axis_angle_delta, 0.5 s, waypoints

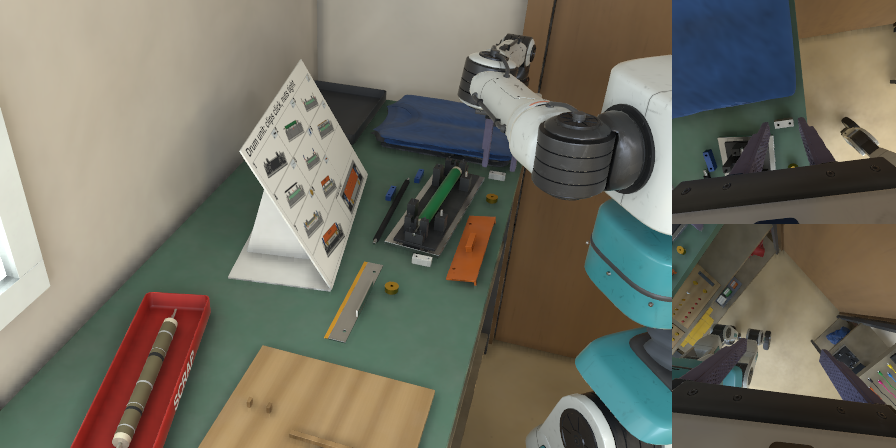R 290 -331 321, 0 0 -100, 0 -100 0, 128. L 591 16 41, 1 -1 -100, -58 -81 0, 50. Base. Camera -620 752 782, 80 -24 -55, -28 -96 1

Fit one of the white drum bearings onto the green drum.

left position: 0.1 0.0 -2.5; rotation: 0.96 0.28 0.05 0.7
base: 0.0 0.0 0.0
